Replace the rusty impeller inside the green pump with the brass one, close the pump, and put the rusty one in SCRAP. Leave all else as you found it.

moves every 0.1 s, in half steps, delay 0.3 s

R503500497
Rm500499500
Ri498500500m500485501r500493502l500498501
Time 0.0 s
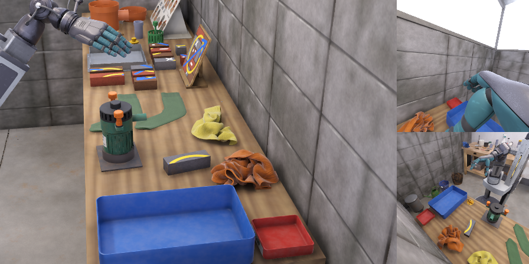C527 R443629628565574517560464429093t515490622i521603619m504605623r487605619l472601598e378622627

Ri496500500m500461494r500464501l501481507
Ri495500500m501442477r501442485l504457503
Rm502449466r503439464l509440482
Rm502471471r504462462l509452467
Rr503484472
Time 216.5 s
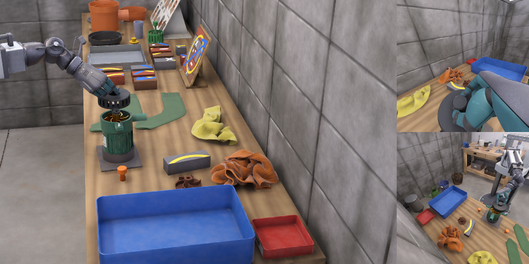C527 R430683679551574545566500425013t515522621i515568623m507533570r492529564l483531556e364648663

hold
hold
R500502497
R503506497
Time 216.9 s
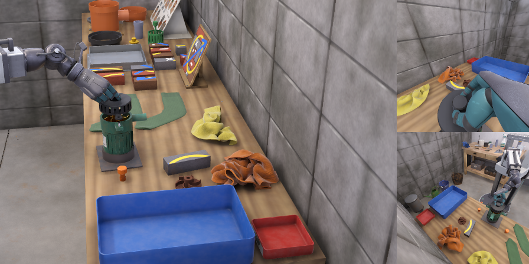C527 R431686678550573546567500426013t515522621i515568623m507533570r492529564l483531556e365651659

R503508497
R501510498
R500510497
R501510498
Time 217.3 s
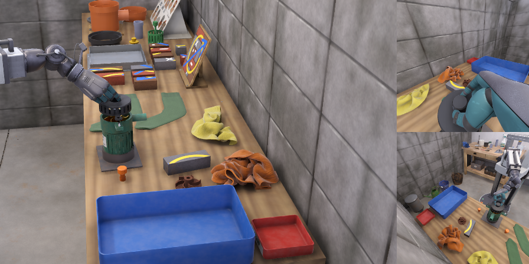C527 R431687678550574546567500426013t515522621i515568623m507533570r492529564l483531556e365652659

R503510497
R503510497
R500510497
R500510497
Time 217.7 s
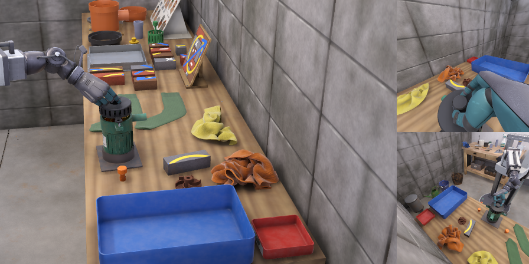C527 R431689678550573546567500426013t515522621i515568623m507533570r492529564l483531556e365653659

R501510498
R503508497
R501508498
R501508498
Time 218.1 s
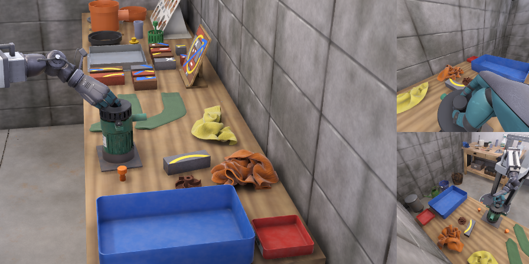C527 R431692677550574546567500426013t515522621i515568623m507533570r492529564l483531556e365655659

R501506498t503515496
R501506498
R503508497
R501500498
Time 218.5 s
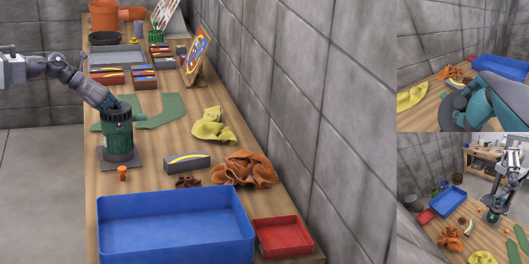C527 R431694678550573546567500426013t515522621i515567623m507533570r492529564l483531556e365657659

Rt501514497
hold
R503500497
hold
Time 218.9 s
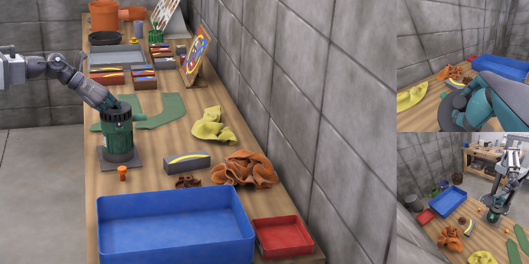C527 R431694678550573546567500426013t516522621i516568623m507533570r492529564l483531556e365657659

hold
Ri502487498
Rt501506499i501494499
Rt500499500i500500499r500500501
Ri500501500r500500501
Rt500499500r500500499
Ri500501500r500500499
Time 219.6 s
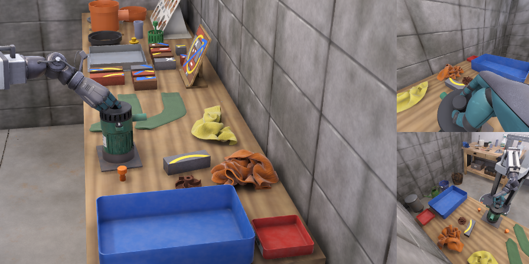C527 R431694678550573546567500426014t516521622i516568623m507533570r492529564l483531556e365657659

Rt500498500i500502500
Rt500494500i499507500m500500503r500500502l500500502
Rt499493500i499508500m500502506r499499505l499501505
Rt499495500i499507500m500502508r499501509l500500506
Rt500498500i500504500m500502511l500500509
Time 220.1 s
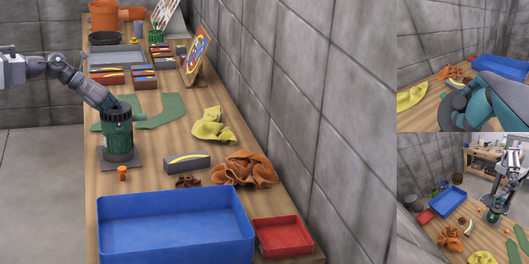C527 R431694678550573546567500426017t516519622i516571623m507533570r493529564l483531557e365657659

Ri500502500r499502507l500501506
R503502497t499500500i500501500m500501504r500501503l500501504
Ri500501500m499501503r500501503l500501502
Rm499501503r500501502l500500504
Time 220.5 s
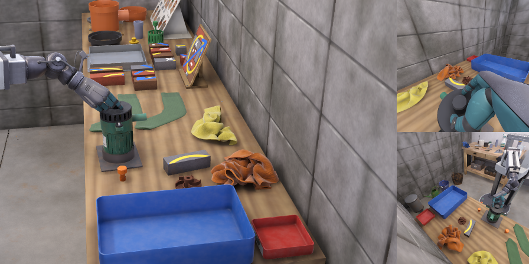C527 R431694678550573546567500426028t515514622i515579623m507534580r492530573l482531565e365657659

hold
Rm500501502
hold
R504490498499498502500t499503500i500496500
R504468495496494502500t499504500m500500501l500501501
R507452485492486506500t500504500
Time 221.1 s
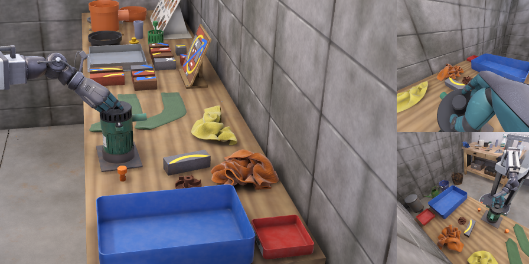C527 R431694677550573546567501426030t516513622i515580623m506536586r491531578l482532570e365657659

R512452466490480510500
R516462449485476511500t500502500i500495500m500500499l501500500
R519474436483472512500t500498500i499500500m500501500
R521488434484472513500t500501500l500500501
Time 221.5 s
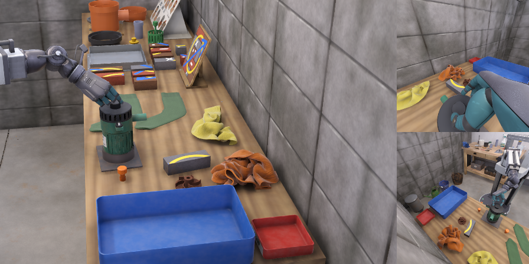C527 R432687675544577546572500431024t515517622i515577623m506536587r491532578l482532570e366652657

R521500437485472511500m500500501l500500501
R517512444483472512500i500501500
R514526455481472510500
R512544463481472508500
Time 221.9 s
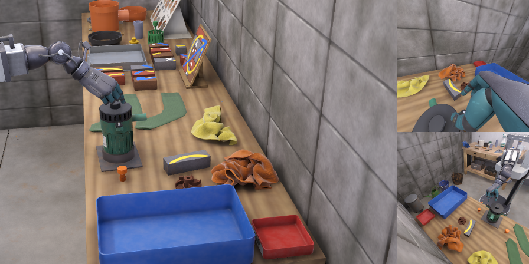C527 R435683663528586543584500446024t515517622i515576623m506537587r491532578l482532570e372643644

R510558469479472506500
R509564474479472503500
R508568478479472503500
R507568479479472503500
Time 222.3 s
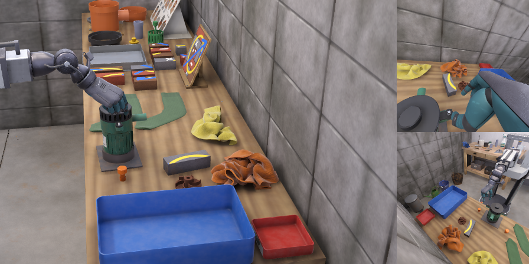C527 R437690653514593535594499465023t515519622i515576623m506536587r491532578l482532570e379645635

R507568479480472502500
R507570479479474501500
R508570478479474501500
R507566479480474502500
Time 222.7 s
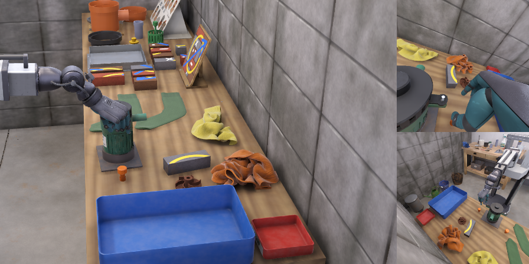C527 R438705648505597522599498486023t515519622i515576623m506536587r491532578l482532570e383655631

R505560481482476503500
R504550485485480503500
R505536488489486501500
R504522493493492499500
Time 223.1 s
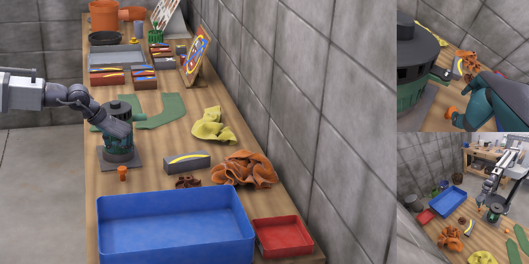C527 R439720644502600508600498506023t515519622i515576623m506536587r491532578l482532570e387666629

R501510496497496500500
hold
hold
hold
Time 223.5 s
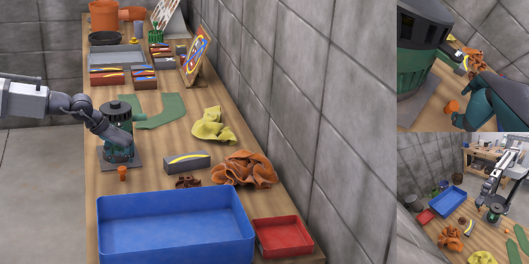C527 R440727642501600500599499515023t515519622i515576623m506536587r491532578l482532570e389672628

R501512498
R503524497
R503526497
R503522500
R501522498
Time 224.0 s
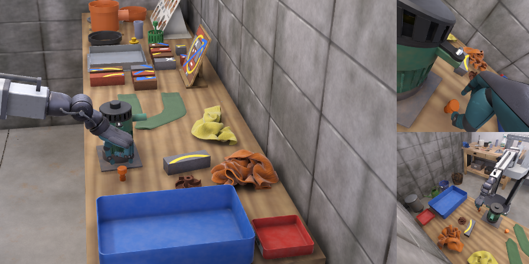C527 R440728642500600500599500515023t515519622i515576623m506536587r491532578l482532570e389673628

R501520498
R501512498
R501504498
hold
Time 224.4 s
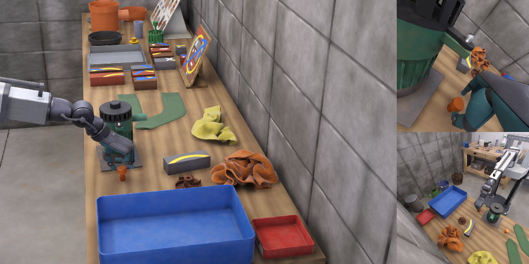C527 R440733642500600500599500515023t515519622i515576623m506536587r491532578l482532570e390677628

hold
R501498498t500503500i500496500
Rt500506500i500493500
Rt499509500i500490499
Rt500510500i500494500
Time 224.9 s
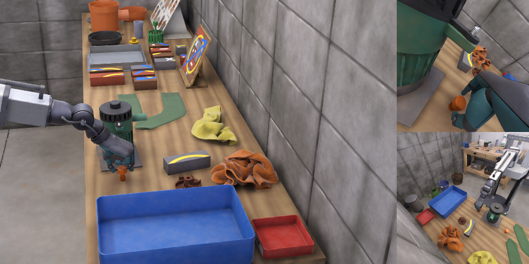C527 R440735642500600500599500515023t515519622i515576623m506536587r491532578l482532570e390679628

Rt500503500i500495500
Ri501498500m500500499
Rt501508497i502489498m500499496r500499496l501500498
Rt502517494i503483496m500498496l502499496
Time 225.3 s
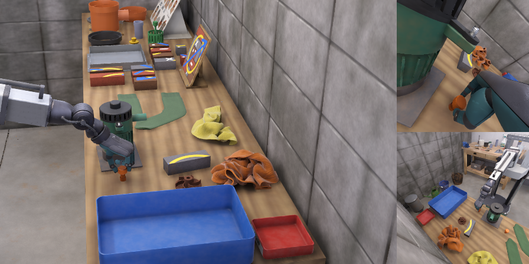C527 R440735642500600500599500515011t515527622i515569623m506536587r491532578l482532570e390678628

Rt502518493i502482495m500498496r500499496
Rt502520493i502481495m500498496r500499496l502499496
R501496498500498500500t502519494m500498496r500499496l501499496
R500484500500492500500m500499496r500499496l501499496
